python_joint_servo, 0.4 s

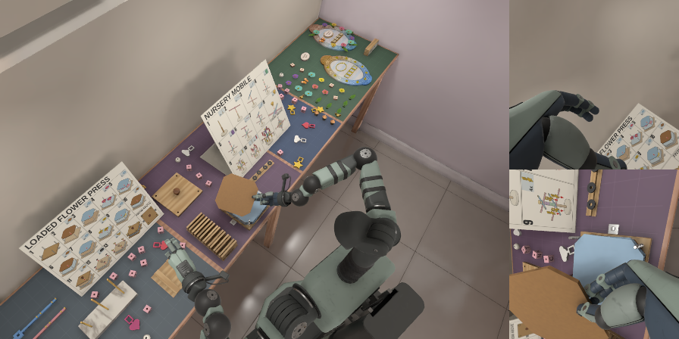R joints 98 41 72 125 33 37 93, 515 -24 146, 62 78 -6, 26 -27 -93, 0, tips 13 32 104, 21 43 106, 5 45 105, -8 36 47. L joints 156 101 83 139 73 15 -54, 421 369 386, 71 0 -71, -71 -1 -71, 63, tips 12 -1 105, 20 -77 105, 5 -77 106, -8 -34 55. Torso joints 672. Base. Camera 29 432 1407, 40 -36 -84, -62 -78 4
right.servo_j([1.709, 0.723, 1.260, 2.178, 0.578, 0.652, 1.631])
right.gripper.move(0.000)
right.move_thumb(0.013, 0.032, 0.104)
right.move_index(0.021, 0.043, 0.106)
right.move_middle(0.005, 0.045, 0.105)
right.move_ring(-0.008, 0.036, 0.047)
left.servo_j([2.729, 1.766, 1.447, 2.426, 1.266, 0.263, -0.950])
left.gripper.move(0.063)
left.move_thumb(0.012, -0.001, 0.105)
left.move_index(0.020, -0.077, 0.105)
left.move_middle(0.005, -0.077, 0.106)
left.move_ring(-0.008, -0.034, 0.055)
torso.move(0.672)
base.move(0.000, 0.000, 0.000)

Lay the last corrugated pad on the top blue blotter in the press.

right.servo_j([1.700, 0.702, 1.280, 2.211, 0.756, 0.588, 2.173])
right.move_thumb(0.017, 0.053, 0.095)
right.move_index(0.017, 0.032, 0.101)
right.move_middle(0.004, 0.036, 0.100)
left.move_thumb(0.013, -0.001, 0.105)
left.move_index(0.020, -0.076, 0.105)
left.move_ring(-0.008, -0.034, 0.056)
